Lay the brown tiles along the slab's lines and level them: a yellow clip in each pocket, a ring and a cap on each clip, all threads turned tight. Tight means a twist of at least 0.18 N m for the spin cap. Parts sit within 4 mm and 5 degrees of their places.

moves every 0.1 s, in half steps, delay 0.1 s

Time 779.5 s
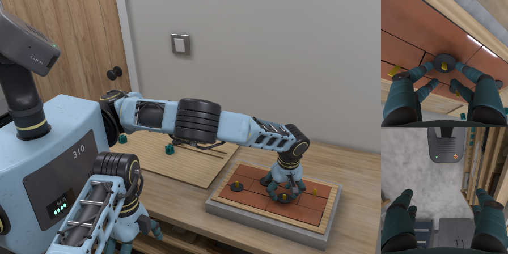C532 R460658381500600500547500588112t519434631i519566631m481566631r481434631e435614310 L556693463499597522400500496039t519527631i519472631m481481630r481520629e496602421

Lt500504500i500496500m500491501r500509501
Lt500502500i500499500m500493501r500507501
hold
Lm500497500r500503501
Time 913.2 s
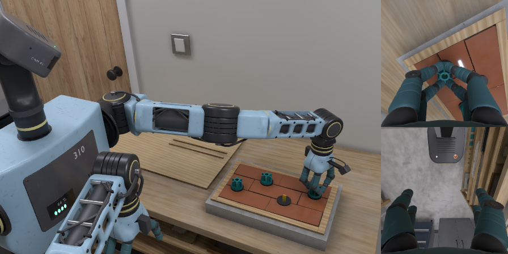C532 R460658381500600500547500588112t519434631i519566631m481566631r481434631e435613310 L580690463499600501413499451000t519505629i519493630m481495630r481508630e509617442

L497498501499638502500
Re498502499 L497498501497638501500e502496508
L496498500500638500500
L496498500500618500500
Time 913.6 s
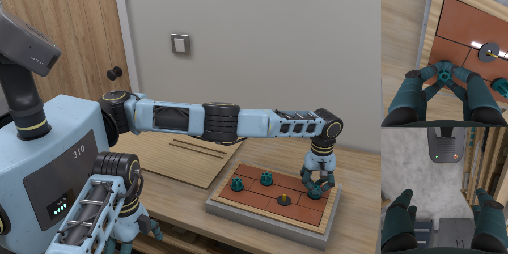C532 R460658381500600500547500588112t519434631i519566631m481566631r481434631e435613310 L580690463499600501404499528000t519505629i519493630m481495630r481508630e509616443

L497498498500590500500
L496498500499564502500e501498510
Re500504500 L496498500499552502500
L497496501500548500500
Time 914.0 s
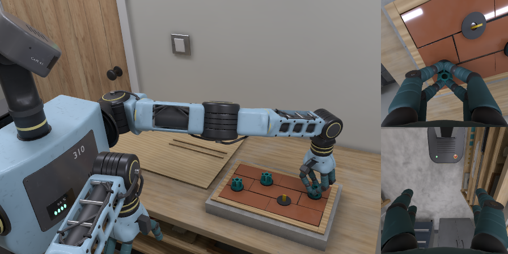C532 R460658381500600500547500588112t519434631i519566631m481566631r481434631e435613310 L580690463499600501436499577000t519505629i519493630m481495630r481508630e509615443

L496498500500546500500
L496496500500546500500
L496498500500546500500
L497498501500548500500
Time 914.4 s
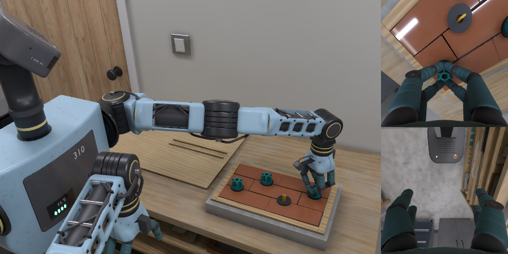C532 R460658381500600500547500588112t519434631i519566631m481566631r481434631e435613310 L580690463499600501459499591000t519505629i519493630m481495630r481508630e509615443

L497498501500548500500e503496511
L497498501500548500500
L497498501500546500500t499488494m500521487
L497498501500546500500
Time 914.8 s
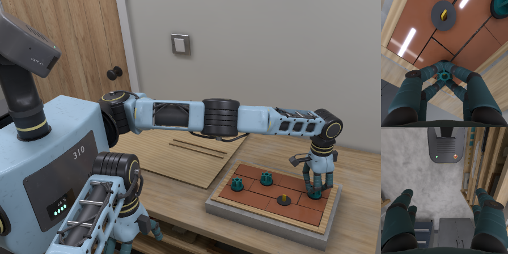C532 R460658381500600500547500588112t519434631i519566631m481566631r481434631e435614310 L580690463499600501486499599000t519505629i519492630m481495630r481508630e509614444

L496498500499546502500
L497498501499548502500
L497498501500548500500
L497498501500548500500
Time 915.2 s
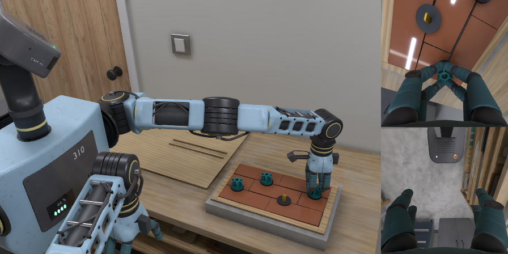C532 R460658381500600500547500588112t519434631i519566631m481566631r481434631e435614310 L580690463499600501513500599000t518505629i519492630m481496630r481508630e509613444

L497498501500548500500
L497498501500540500500
L497498501500530500500t500490495
L496498500500522500500
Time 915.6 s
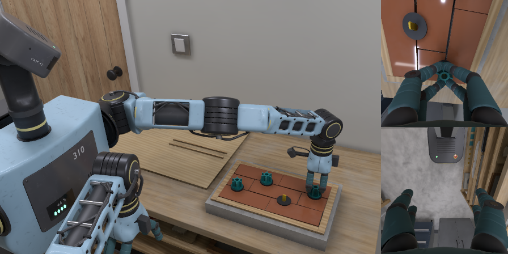C532 R460658381500600500547500588112t519434631i519566631m481566631r481434631e435614310 L580690463499600501538500592000t519504629i519491631m481496629r481509631e509613444

L496498500500520500500
L497498501500498500500i500526485m500519488r500475485
hold
hold
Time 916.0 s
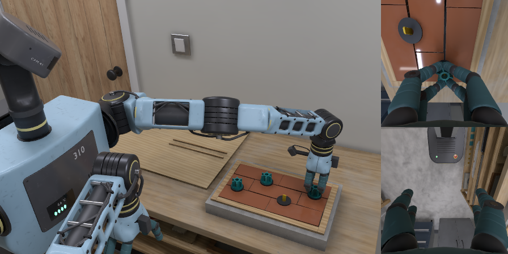C532 R460658381500600500547500588112t519434631i519566631m481566631r481434631e435614310 L580690463499600501547500589000t519503629i519491631m481497629r481509631e509613444

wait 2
L497498501500502500500t499492496i500523488m500517491r500478488
Lt500497499i500510496m500507497r500490496
Lt500501500i500499500m500499500r500501500
Lt500503500i500497500m500497500r500503500
Lt500505500i500496500m500495500r500505500
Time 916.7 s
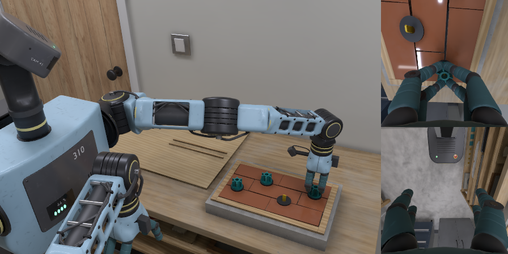C532 R460658381500600500547500588112t519434631i519566631m481566631r481434631e435614310 L580690463499600501543500590000t519504630i519490631m481496630r481510631e509613444

Lt499513501i500490500m500486501r500510500
Lt499517502i500490500m500483501
Lt499517502i500495500m500482501r500505500
Lt499513501m500485501
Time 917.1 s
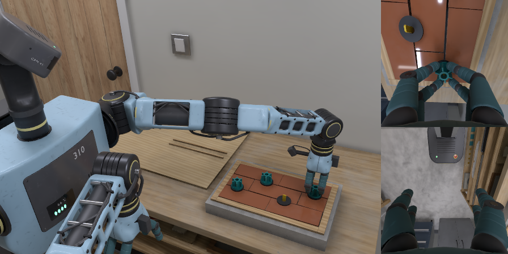C532 R460658381500600500547500588112t519434631i519566631m481566631r481434631e435614310 L580690463499600501543500590016t519514630i519482631m481488630r481518631e509613444

Lt500502501m500492501
Lt500496500m500501501
Lm500505500
Lm500506500
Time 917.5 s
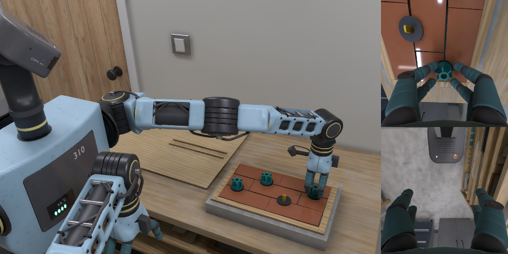C532 R460658381500600500547500588112t519434631i519566631m481566631r481434631e435614310 L580690463499600501544500590026t518523631i519480631m481475631r481519631e509613444

hold
hold
hold
L496482500
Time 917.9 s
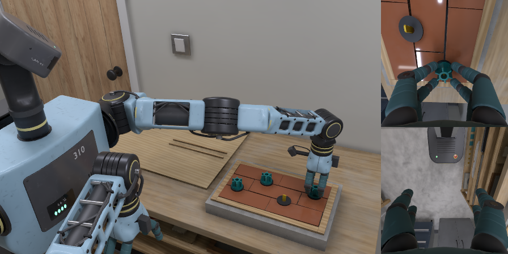C532 R460658381500600500547500588112t519434631i519566631m481566631r481434631e435614310 L580690463499600501544500590023t518520631i519481631m481480631r481519631e509613444

L496466500
L496454500
L497454498
L496468500
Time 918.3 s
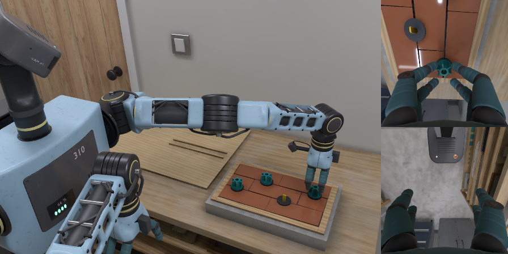C532 R460658381500600500547500588112t519434631i519566631m481566631r481434631e435614310 L580685463499600501544500590023t518520631i519481631m481481631r481519631e509611443

hold
L496494500
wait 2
B499500500
B490501500
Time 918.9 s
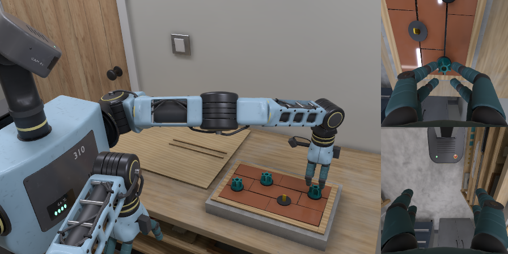C532 R460658381500600500547500588112t519434631i519566631m481566631r481434631e435614310 L580683463499600501544500590023t518520631i519481631m481481631r481519631e508609443

B475503500
B460505500
B452505500
B453505500
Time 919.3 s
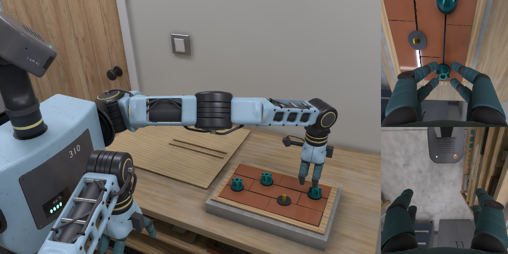C532 R456658384499600500547500588112t519434631i519566631m481566631r481434631e428613315 L576683466498600501544500590023t518520631i519481631m481481631r481519631e501609447

B464504500
B482502500
hold
hold
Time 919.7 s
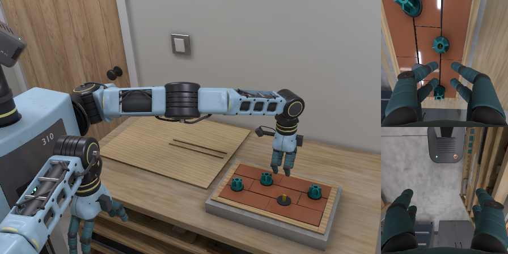C532 R438657396501600499547500588112t519434631i519566631m481566631r481434631e415614324 L559681478500600500544500590023t518520631i519481631m481481631r481519631e489610457

hold
hold
hold
hold
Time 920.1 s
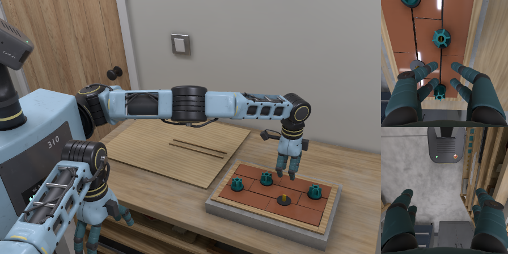C532 R441658394499600500547500588112t519434631i519566631m481566631r481434631e416614323 L562683476499600501544500590023t518520631i519481631m481481631r481519631e489609456

hold
hold
hold
hold
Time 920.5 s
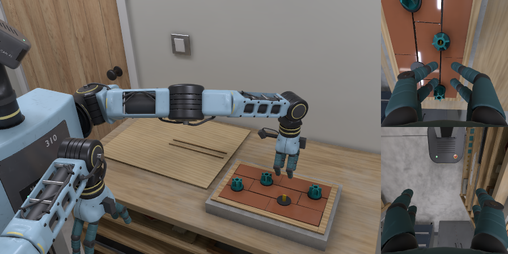C532 R441658395500600500547500588112t519434631i519566631m481566631r481434631e416614323 L561683476499600501544500590023t518520631i519481631m481481631r481519631e489609456

hold
L478496522499494497500t500496500i500505500m500505500r500496500
L461498547499488497500
L439498578499478497500t500496500i500505500m500505500r500496500
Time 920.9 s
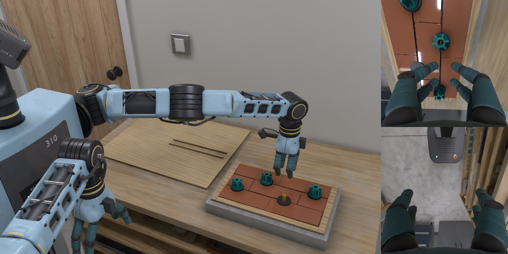C532 R440658395500600500547500588112t519434631i519566631m481566631r481434631e416614323 L560683477499600500543500590021t518519631i519481631m481481631r481519631e489609456

L424498599499474497500t501500500i500501500m500501500r500499500
L415496610499470497500t500495499i500508498m500507498r500493498e491456504
L412496615500468496500t500498500i500502500m500501500r500497500
L409498616500468496500t500494498i500509497m500509497r500492497
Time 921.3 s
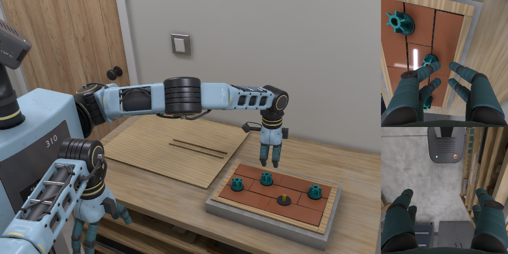C532 R440658395500600500547500588112t519434631i519566631m481566631r481434631e416614323 L550683492502600499531500595013t519515631i519486631m481486631r481515631e487602454

L409498616500468496500t500501501i500499501m500499501r500502501
L409498616499468497500t500501501i500498501r500501501
L410498614499468497500e506476550
L412498616500468496500r500501501e506478557
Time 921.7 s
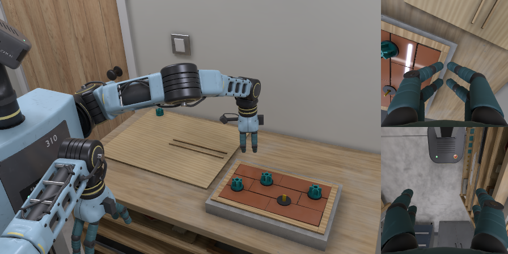C532 R440658395500600500547500588112t519434631i519566631m481566631r481434631e416614323 L535682511505600499513500599007t519513631i519490630m481489630r481512630e487596458

L410498615500468496500e505480563
L410498615502468497500m500499500
L411500613502470497500
L413498614502470497500
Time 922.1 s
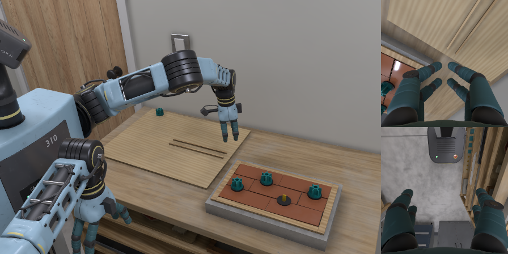C532 R440658395500600500547500588112t519434631i519566631m481566631r481434631e416614323 L522682528507600500496501600010t519514631i519488631m481488631r481513631e487592469

L412498616502470497500
L410498615503468495500e496502586
L410498615503468495500e493504588
L411498613503468495500e489510591
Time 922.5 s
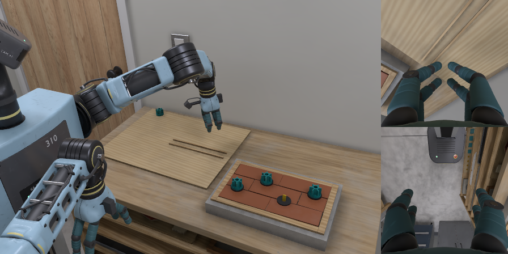C532 R440658395500600500547500588112t519434631i519566631m481566631r481434631e416614323 L506682550510600502476500597010t519514631i519488631m481487631r481513631e488593482

L411498613503468495500e485514590
L411500613503468495500
L411500613503468495500
L411498613504468498500
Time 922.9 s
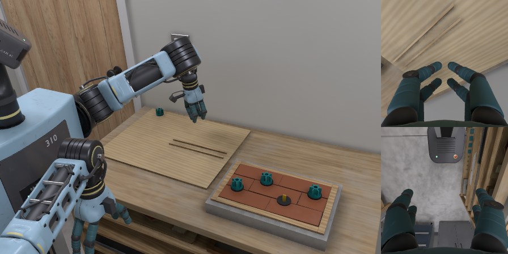C532 R440658395500600500547500588112t519434631i519566631m481566631r481434631e415614323 L492683569512599505459501591010t519514631i519487631m481487631r481513631e485594498

L413498614505470496500
L412498616505470496500
L412498616505468496500
L411498613505468496500
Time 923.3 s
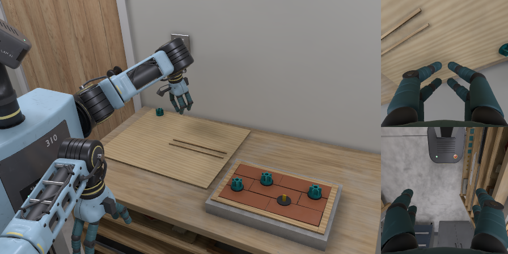C532 R440658395500600500547500588112t519434631i519566631m481566631r481434631e415614323 L477683588513599508443501582010t519514631i519487631m481487631r481513631e479600513

L411498613505468496500
L413498614505468496500
L414500612506470497500
L422516603506474497500
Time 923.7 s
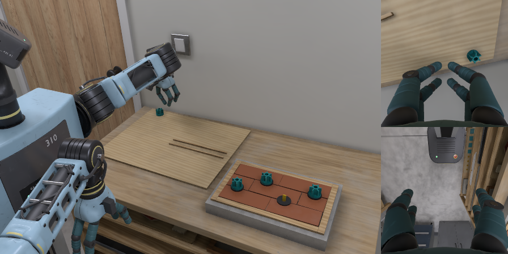C532 R440658395500600500547500588112t519434631i519566631m481566631r481434631e415614323 L463683607513598512429501570010t519514631i519487631m481487631r481513631e468608528

L435534585506478497500
L456550556
L476556530504492498500
L491540511
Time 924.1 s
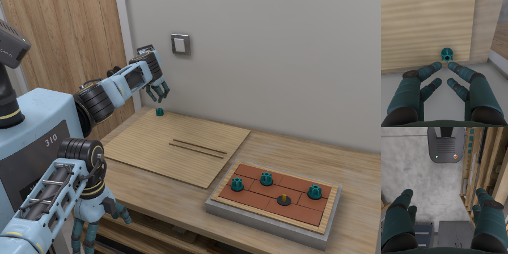C532 R440658395500600500547500588112t519434631i519566631m481566631r481434631e415614323 L451687623512598516420500560010t519514631i519487631m481487631r481513631e452618539

hold
L500504500
hold
hold
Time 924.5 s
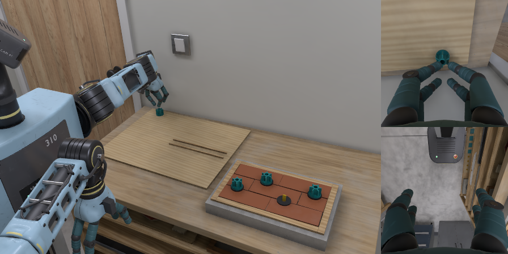C532 R440658395500600500547500588112t519434631i519566631m481566631r481434631e415614323 L450693624512598517419500559010t519514631i519487631m481487631r481513631e448621541

hold
hold
hold
L499498497
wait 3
L494518490
L492536482
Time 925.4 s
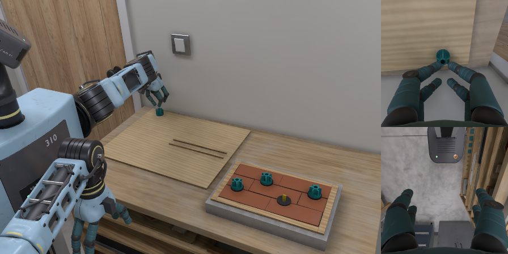C532 R440658395500600500547500588112t519434631i519566631m481566631r481434631e415614323 L450693624512598517419500559010t519514631i519487631m481487631r481513631e448621541

L493552480
L496550486
L497538494t500499500
L498522499i500504500m500505500r500495500
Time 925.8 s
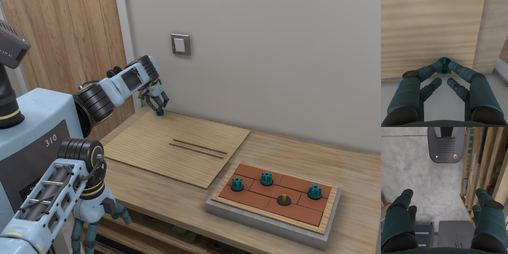C532 R440658395500600500547500588112t519434631i519566631m481566631r481434631e415614323 L450698622513598517419500559010t519514631i519488630m481487631r481513631e449622540

Li500505500
Li500505500m500505500r500495500
Li500499500m500505500r500495500
Lt500499500i500502500m500503500r500499500
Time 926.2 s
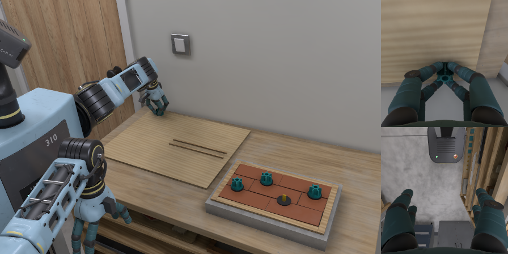C532 R440658395500600500547500588112t519434631i519566631m481566631r481434631e415614323 L450702622512598517419500559007t519513631i519490632m481491631r481510631e449623540

Lt500495498i500508497m500506497r500493497
Lt500491497i500514494m500511494r500487494
Lt500490496i500516493m500513493r500486493
Lt500494497i500512494m500509495r500489494
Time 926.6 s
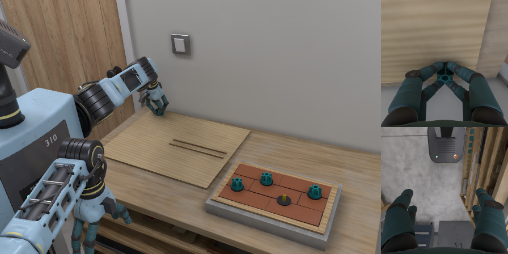C532 R440658395500600500547500588112t519434631i519566631m481566631r481434631e415614323 L450702622512598517419500559004t519511631i519491632m481493631r481508631e449623540

Li500513494
Li500509495m500511494r500488494
Lt500495498i500508496
hold
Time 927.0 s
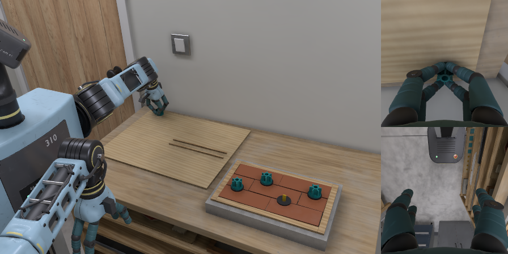C532 R440658395500600500547500588112t519434631i519566631m481566631r481434631e415614323 L450702622512598517419500559000t519509630i519494630m481493630r481507630e449623540

Li500509496m500512494
L498494499t500494498r500487494
L497470498m500513494
L497438498
L502402492i500510495r500486493
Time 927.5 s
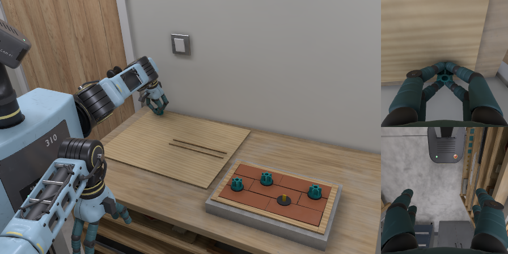C532 R440658395500600500547500588112t519434631i519566631m481566631r481434631e415614323 L450700622512598517419500559000t519509630i519494630m481494630r481507630e449622540

L508382482500496500500t500493497i500511495m500514493r500485493
L528396452498476499500i500512494m500515492
L547426419498454499500
L566462390497438501500e610422402
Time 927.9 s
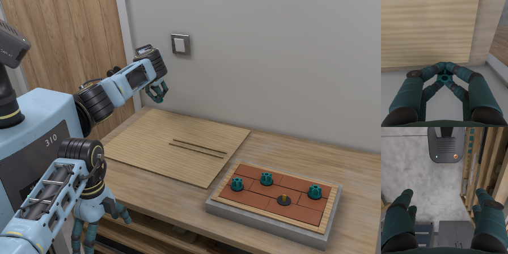C532 R440658395500600500547500588112t519434631i519566631m481566631r481434631e415614323 L452683618512598518416500554000t519509630i519494630m481494630r481507630e458614536

L572484375497430501500
L575494370496428500500
L573498371496426500500
L573502371495426501500
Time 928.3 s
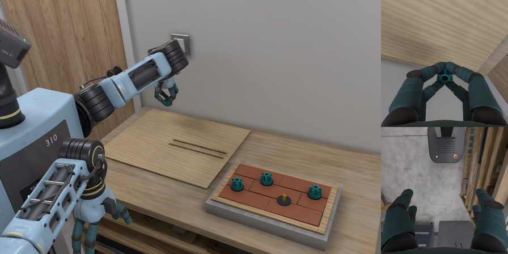C532 R441658395500600500547500588112t519434631i519566631m481566631r481434631e415614323 L463680601506598521402501522000t519509630i519494630m481494630r481507630e476602519

L573502374495426501500
L574502372496426500500
L574500372496426500500
L574500372496426500500e526508383
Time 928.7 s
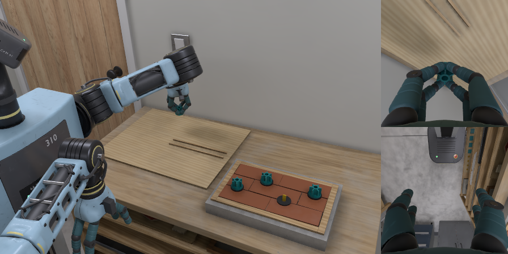C532 R440658395500600500547500588112t519434631i519566631m481566631r481434631e416614323 L476680580497598519402501480000t519509630i519494630m481494630r481507630e487600498

L573500374497426498500
L573500374497426498500
L573500374497426498500
L573500374497424498500
